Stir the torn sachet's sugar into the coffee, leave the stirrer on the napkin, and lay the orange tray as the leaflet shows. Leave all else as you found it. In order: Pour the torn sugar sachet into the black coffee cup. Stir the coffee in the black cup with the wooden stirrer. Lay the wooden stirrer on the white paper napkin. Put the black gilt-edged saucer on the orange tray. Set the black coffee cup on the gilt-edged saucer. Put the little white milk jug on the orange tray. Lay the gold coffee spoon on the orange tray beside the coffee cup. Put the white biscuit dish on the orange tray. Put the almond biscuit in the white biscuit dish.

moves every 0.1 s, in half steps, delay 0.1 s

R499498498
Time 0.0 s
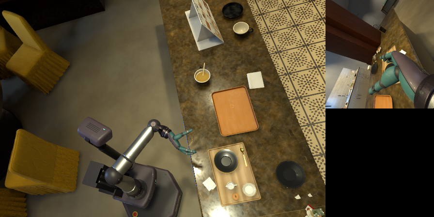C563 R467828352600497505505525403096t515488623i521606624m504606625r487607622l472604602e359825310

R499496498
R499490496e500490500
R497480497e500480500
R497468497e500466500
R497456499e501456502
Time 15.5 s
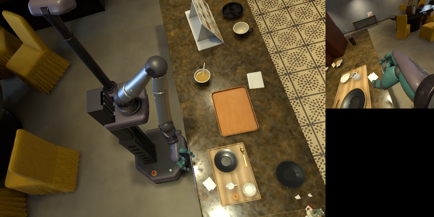C563 R463832325569564467457500410039t515510624i515584626m506544574r490540566l479539559e443723407

R515502499490504497500t500512500i500489500
R531522497482506498500i500489500
R543548490476510498500t500508499i500492499m500500499r500500499
R554578478472516504500t500501500i500497500m500499500
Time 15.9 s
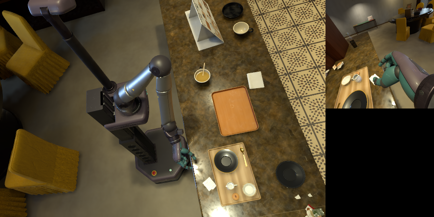C563 R466834324569561461455494411023t515520624i515574626m506544574r490540566l479539559e446727409

R554596462472522511500t501506499i501490498m500500499
R546596446486530518500t501515497i502482496m500500497r500500497l500500498
R534584436503538520500t500499500i500503500m500500501r500500501l500501500
R523564442525540514500m500500502r500500501
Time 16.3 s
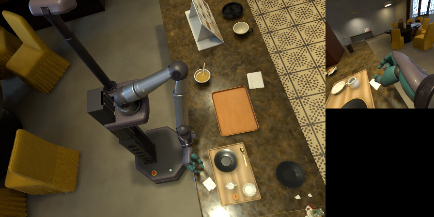C563 R475849317558559444444479420006t516531622i517560623m506543572r490540564l479539558e462753417

R522548455537540507500t499491502
R519538471543536501500l500500501
R518536480540532498500
R513538489531524497500
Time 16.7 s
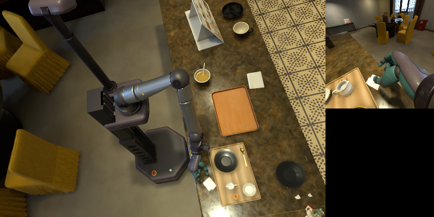C563 R479860309541574447426493433021t515521624i516572625m506543575r490540566l479539560e462751401

R509540495521516499500
R502528499513510500500
R498516501
hold
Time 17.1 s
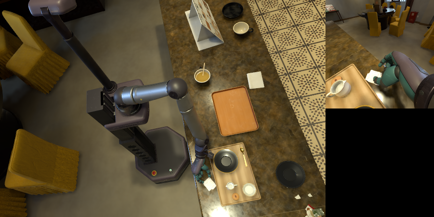C563 R480865308538579451421500439021t515521625i516573625m506543575r490540566l479539560e460751392

hold
hold
R505510492
R511524483
R515542477
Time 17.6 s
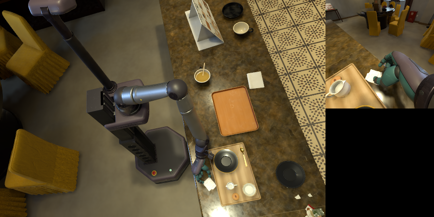C563 R481867307538579452421500439021t515521625i516573625m506543575r490540566l479539560e460753390

R513552478
R507554485
R503550492
R499538498
